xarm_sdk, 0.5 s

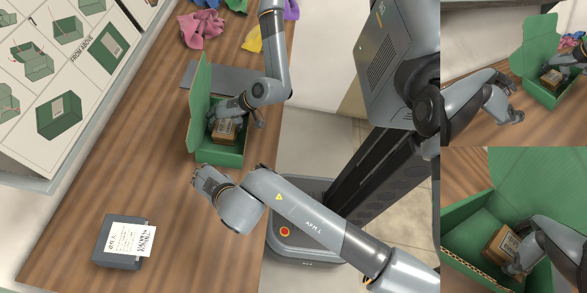R 460 -19 46, 2 -11 -99, 100 -5 2, 71, tips 15 6 123, 28 94 124, 6 94 125, -17 93 121. L 452 227 139, -19 -47 -86, -91 41 -3, 47, tips 17 -15 124, 26 -79 125, 6 -78 124, -15 -79 121. Base. Camera 424 581 808, 5 -56 -83, -99 -11 2
right.set_servo_cartesian([460.4, -18.8, 45.7, 178.8, 6.0, 87.1])
right.set_gripper_position(633)
right.move_thumb(15.2, 5.6, 123.4)
right.move_index(27.9, 93.7, 124.5)
right.move_middle(5.6, 93.5, 124.7)
right.move_ring(-16.7, 92.7, 121.4)
left.set_servo_cartesian([452.5, 227.2, 138.9, -178.2, -30.3, -115.2])
left.set_gripper_position(415)
left.move_thumb(17.0, -15.1, 123.6)
left.move_index(26.4, -78.6, 124.6)
left.move_middle(5.6, -78.4, 124.5)
left.move_ring(-15.4, -78.8, 121.0)
base.move(0.0, 0.0, 0.0)

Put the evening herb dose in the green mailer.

right.set_servo_cartesian([460.3, -19.8, 43.7, 178.9, 6.0, 87.0])
right.set_gripper_position(785)
right.move_thumb(15.5, -6.2, 123.4)
right.move_index(28.6, 101.1, 124.5)
right.move_middle(5.6, 101.2, 124.7)
right.move_ring(-17.9, 101.2, 121.5)
left.set_servo_cartesian([453.0, 227.0, 138.6, -178.2, -30.3, -115.2])
left.set_gripper_position(417)
left.move_thumb(17.1, -14.3, 123.6)
left.move_index(26.2, -78.8, 124.6)
left.move_middle(5.6, -78.6, 124.5)
left.move_ring(-15.8, -78.6, 120.9)
base.move(-0.1, 0.0, 0.0)
